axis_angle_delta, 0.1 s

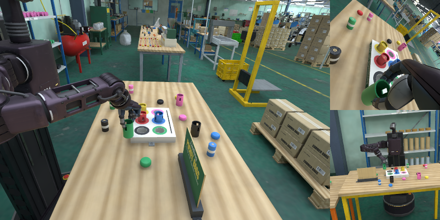R 468 -110 968, -1 0 -100, 34 94 -1, 34, tips 13 14 104, 20 60 105, 6 61 105, -8 34 51, -17 33 46. Base. Camera 621 -672 1343, -3 88 -48, 100 7 7

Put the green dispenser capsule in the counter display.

position: 4.5 2.9 0.4; rotation: 0.20 -0.95 -0.24 0.5; gripper: 1.9; thumb: 0.1 1.7 -0.3; index: -0.1 -0.8 -0.2; middle: 0.0 -0.9 -0.3; ring: 0.0 0.0 -0.2; little: 0.0 0.0 -0.1
base: 0.0 0.0 0.0
